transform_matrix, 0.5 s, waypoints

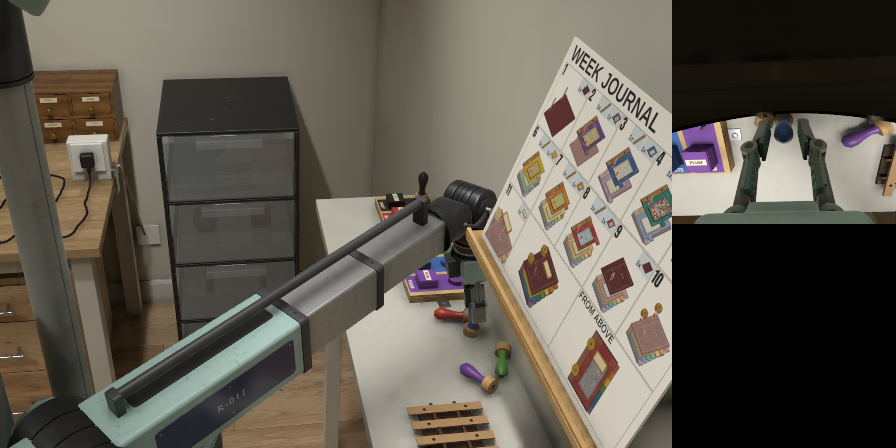R 527 592 911, 16 5 -99, 27 -96 0, 35. Base. Camera 402 -551 1788, -10 84 -53, 99 14 3
matrix: 0.949 0.269 0.163 0.527 0.265 -0.963 0.047 0.592 0.170 -0.001 -0.986 0.911; gripper: 0.035
base: 0.000 0.000 0.000

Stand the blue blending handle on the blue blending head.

matrix: 0.949 0.269 0.164 0.527 0.265 -0.963 0.048 0.592 0.170 -0.002 -0.985 0.906; gripper: 0.011
base: -0.001 0.000 0.000
